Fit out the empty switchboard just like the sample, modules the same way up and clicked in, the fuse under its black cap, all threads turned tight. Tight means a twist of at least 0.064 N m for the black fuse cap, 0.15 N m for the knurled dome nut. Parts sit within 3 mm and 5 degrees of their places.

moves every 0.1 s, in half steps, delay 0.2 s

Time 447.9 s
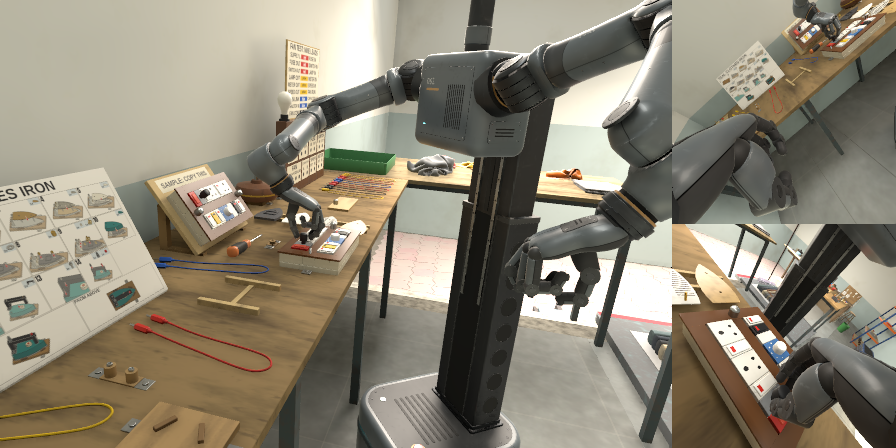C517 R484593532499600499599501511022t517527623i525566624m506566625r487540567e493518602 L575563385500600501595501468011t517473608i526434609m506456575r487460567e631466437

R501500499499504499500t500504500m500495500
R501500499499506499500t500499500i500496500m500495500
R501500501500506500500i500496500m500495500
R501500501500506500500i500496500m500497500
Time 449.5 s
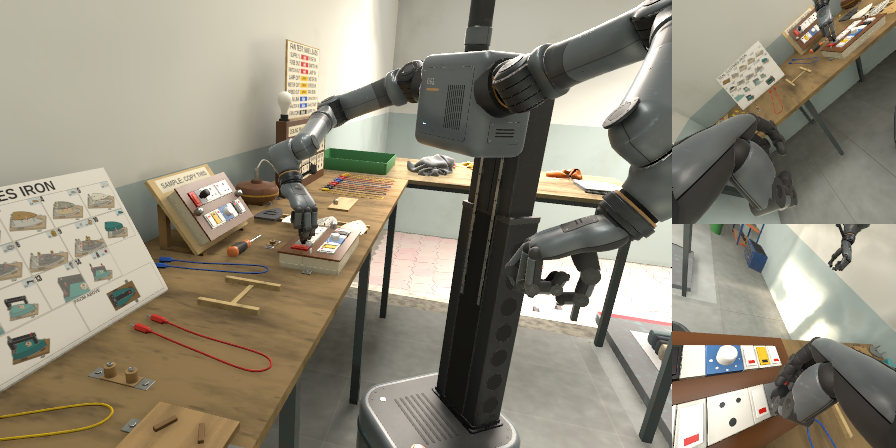C517 R484593531499600500542500409012t517530623i525559624m506558625r487540561e500519630 L575563385500600501595501468011t517473608i526434609m506456575r487460567e631466437

R501500501499588501500e565568532 L499500501
R503500500499592501500
R501502499499600501500r500501499
R501502499501604501500 L503498500
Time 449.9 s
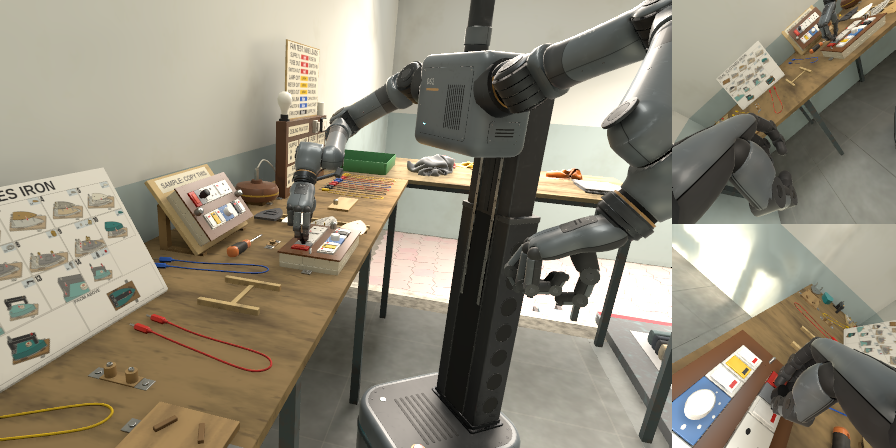C517 R484592531500600499475499403012t517530623i525559624m506558625r487541558e511528640 L575564385500600501595501468011t517473608i526434609m506456575r487460567e631466437

R501500499501606501500
R500500500501608501500
R500500500501606501500e546566409
R500500500503606500500
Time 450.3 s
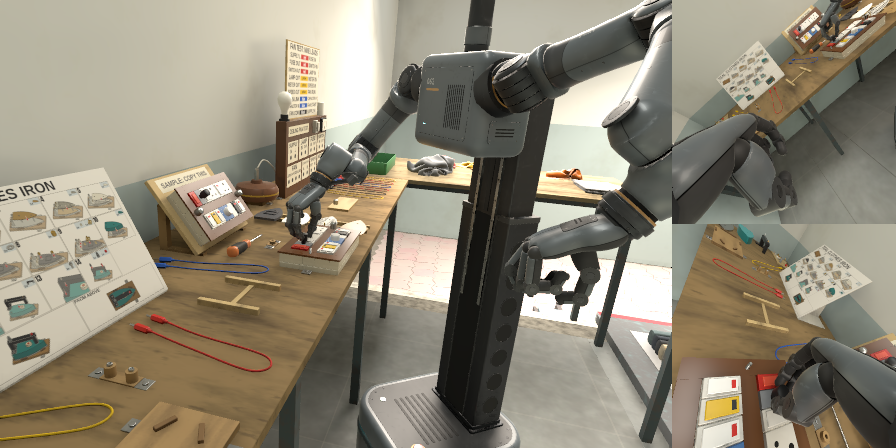C517 R484592531500600498414499450011t517530623i525559624m506558625r487542557e527548634 L575563385500600501595501468011t517473608i526434609m506456575r487460567e631466437

R501500501503606500500
R503500500503598500500e526524392
R503500500503584500500e507506410
R503500500503556500500
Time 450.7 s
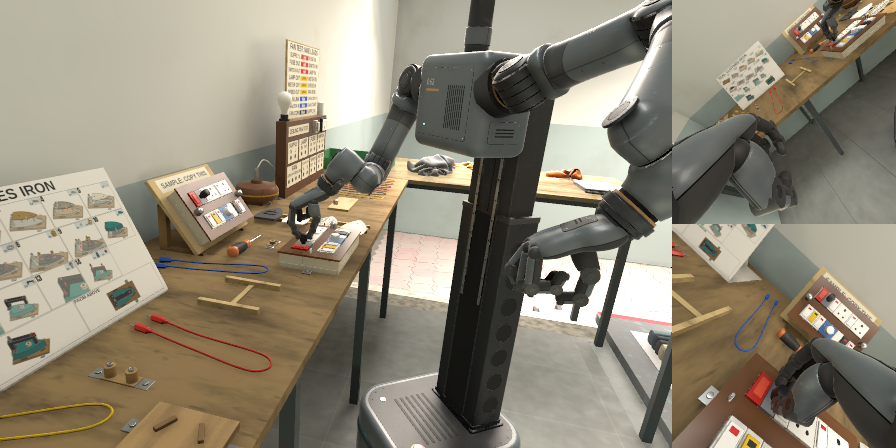C517 R483593531500600498404500527011t517530623i525559624m506558625r487542557e537560613 L575563385500600501595501468011t517473608i526434609m506456575r487460567e631466437

R503500500503524500500
hold
hold
R503500500500496500500t501511497i500494498m500493497r500501500
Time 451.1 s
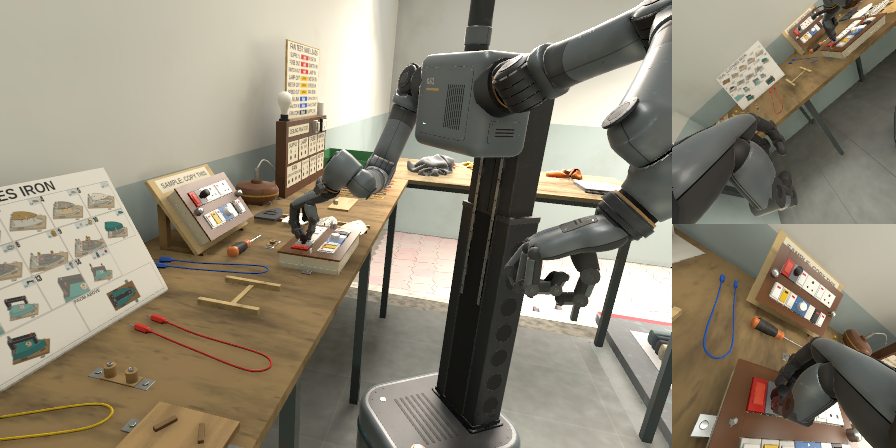C517 R483593532499600499418500558011t517530623i525559624m506558625r487542557e539561600 L575564385500600501595501468011t517473608i526434609m506456575r487460567e631466437

R501498501500492500500t500503499i500498499m500498499r500501500
R501498501500490500500t500499500i500501500m500501500r500499500
R501496499500484500500t499499500i500501500m500502500r500499500
R501496499500462500500t499498500i500502500m500502500
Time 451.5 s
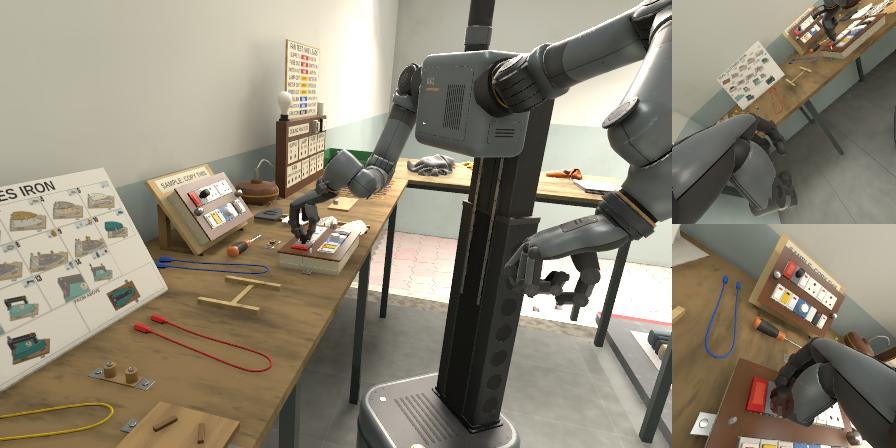C517 R483593532499600499416499554013t517529623i525560624m506558625r486543557e539561600 L575563385500600501595501468011t517473608i526434609m506456575r487460567e631466437

R500498500500436500500t500498500i500502500m500502500e479488571
R501500501500414500500t500497500i500503500m500503500
R501500501500400500500i500502500
R501500501499396499500t500499500e462450606
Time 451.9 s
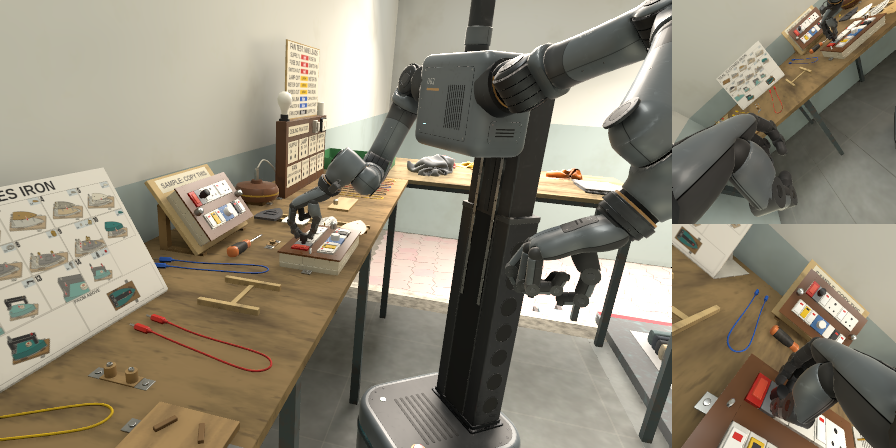C517 R483592531499600500402499520017t517527623i525562624m506561625r487542557e536560609 L575564385500600501595501468011t517473608i526434609m506456575r487460567e631466437

R503500500499396499500t500502500i500502500m500504500r500499504
R501498499499394499500t500502500r500499505
R500498500499394499500r500498506e438412565
R500498503499394499500i500501500r500500506
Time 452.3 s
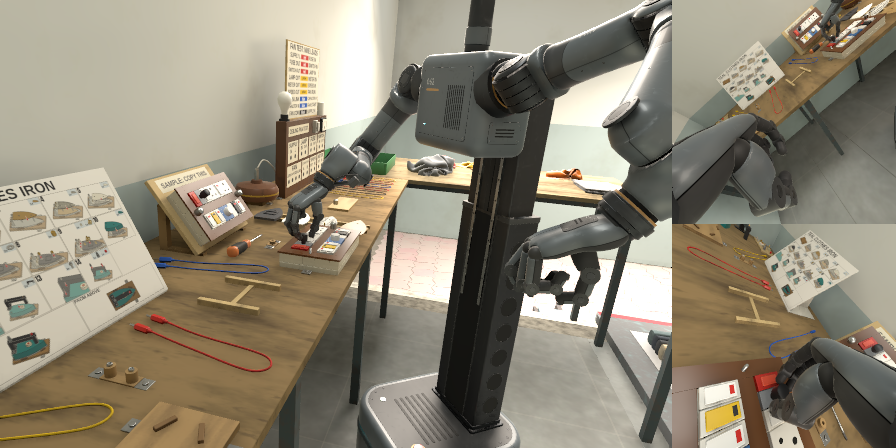C517 R484592531498600500417499444021t517526623i525564624m506564625r487541559e528550631 L575563385500600501595501468011t517473608i526434609m506456575r487460567e631466437

R500500503499396496500
R497498503499404496500r500500503
R496496501499410499500
R496498501499412499500
